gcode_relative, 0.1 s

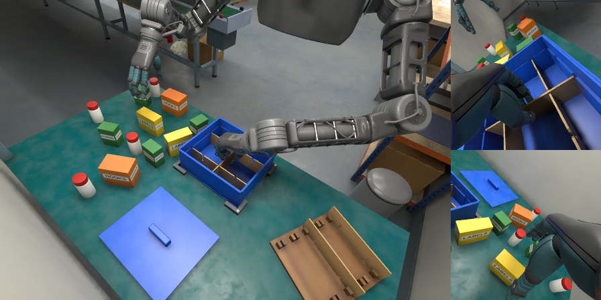R 438 -340 181, 1 0 -100, 99 15 1, 96, tips 15 -12 123, 21 106 124, 4 106 125, -13 107 122. L 472 -19 53, 1 -8 -100, 12 99 -8, 14, tips 15 -32 124, 24 -61 125, 7 -61 125, -10 -41 65. Base. Camera 922 167 630, -61 -27 -74, -48 87 8

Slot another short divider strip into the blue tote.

T2 G91 G1 X-0.1 Y0.4 Z10.5 A0.0 B0.0 C0.0 S14.0
